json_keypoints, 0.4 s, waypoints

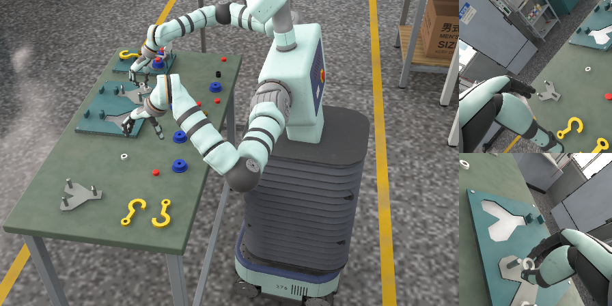R 637 -71 895, -1 0 -100, 80 60 -1, 14, tips 12 25 104, 18 52 106, 4 50 104. L 392 428 1087, 0 0 -100, -100 0 0, 81, tips 13 10 103, 18 -89 104, 3 -89 105. Base. Camera -159 1465 2022, 21 -72 -66, -96 -26 -2
{"right": {"points": [638.1, -70.8, 1015.0, 623.3, -81.1, 895.2, 650.1, -60.8, 894.8], "thumb": [12.4, 24.8, 104.5], "index": [18.2, 52.3, 105.6], "middle": [3.7, 49.6, 104.3]}, "left": {"points": [392.6, 428.4, 1207.3, 342.1, 428.4, 1087.4, 442.7, 428.3, 1087.2], "thumb": [12.7, 10.3, 103.3], "index": [17.8, -89.0, 104.3], "middle": [3.5, -89.5, 105.3]}, "base": [0.0, 0.0, 0.000]}

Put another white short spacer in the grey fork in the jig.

{"right": {"points": [643.9, -57.3, 999.2, 635.7, -63.0, 879.2, 651.7, -50.9, 879.2], "thumb": [13.7, 35.7, 101.6], "index": [17.5, 43.7, 102.8], "middle": [3.8, 48.2, 103.7]}, "left": {"points": [392.4, 427.9, 1207.6, 341.9, 427.8, 1087.7, 442.5, 427.7, 1087.5]}, "base": [-0.1, -0.1, 0.000]}
